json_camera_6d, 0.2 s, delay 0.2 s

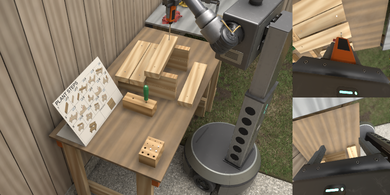R 405 -569 2050, 0 71 70, 91 29 -29, 106. L 149 -496 1860, -1 71 70, 78 -43 45, 42. Base. Camera 1338, 0 -72 -70
{"right": {"position": [0.405, -0.569, 2.050], "rotation": [0.416, -0.636, 0.650, 0.909, 0.294, -0.294], "gripper": 0.106}, "left": {"position": [0.149, -0.496, 1.860], "rotation": [-0.621, -0.553, 0.555, 0.784, -0.430, 0.448], "gripper": 0.042}, "base": [0.000, 0.000, 0.000]}

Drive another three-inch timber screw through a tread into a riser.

{"right": {"position": [0.402, -0.570, 2.052], "rotation": [0.416, -0.635, 0.651, 0.909, 0.292, -0.296], "gripper": 0.106}, "left": {"position": [0.146, -0.483, 1.873], "rotation": [-0.614, -0.548, 0.568, 0.789, -0.427, 0.442], "gripper": 0.026}, "base": [0.000, 0.000, 0.000]}
